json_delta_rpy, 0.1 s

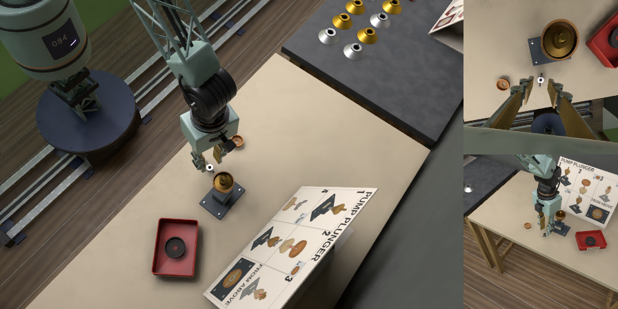R 867 -55 914, -1 0 -100, -33 -95 0, 42. Camera 1167 -403 1896, -24 37 -90, 78 62 5

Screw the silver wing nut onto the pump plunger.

{"arm": {"position": {"x": 0.0, "y": 0.1, "z": -10.8}, "rotation": {"roll": 0.2, "pitch": -0.3, "yaw": 0.0}, "grip": 0.20}}
